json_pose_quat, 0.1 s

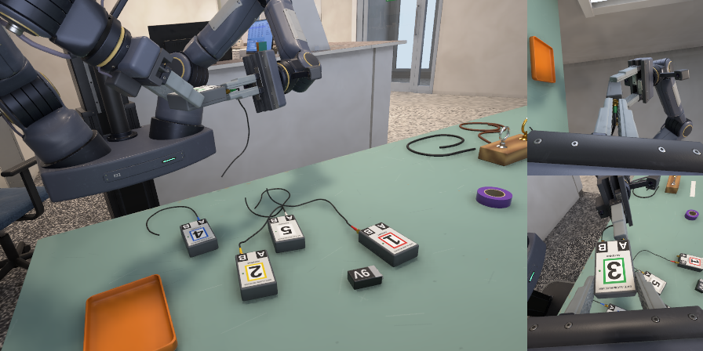R 505 3 278, -16 74 -66, 98 21 0, 54. L 501 94 272, 21 -98 -1, -21 -5 98, 7. Camera 1022 -207 362, -76 52 -40, 59 80 -9
{"right": {"position": [0.505, 0.003, 0.278], "rotation": [0.323, -0.572, -0.707, -0.260], "gripper": 0.054}, "left": {"position": [0.501, 0.094, 0.272], "rotation": [0.689, 0.709, -0.002, 0.149], "gripper": 0.007}}

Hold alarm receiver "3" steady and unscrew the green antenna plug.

{"right": {"position": [0.505, 0.002, 0.278], "rotation": [0.322, -0.573, -0.708, -0.260], "gripper": 0.044}, "left": {"position": [0.501, 0.095, 0.272], "rotation": [0.704, 0.688, 0.172, -0.024], "gripper": 0.000}}
